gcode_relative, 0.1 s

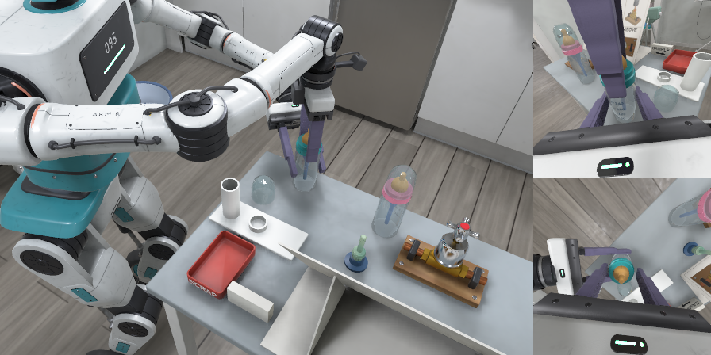R 520 62 129, 0 -1 -100, 26 -96 1, 67. L 525 54 63, 33 -84 -44, -93 -37 0, 57. Base. Camera 513 -672 773, -8 69 -72, 99 14 2

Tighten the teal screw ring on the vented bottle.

T1 G91 G1 X0.8 Y0.2 Z0.0 A0.1 B-0.1 C11.8 S67.5
T2 G91 G1 X0.0 Y0.0 Z0.0 A0.0 B0.0 C0.0 S52.2
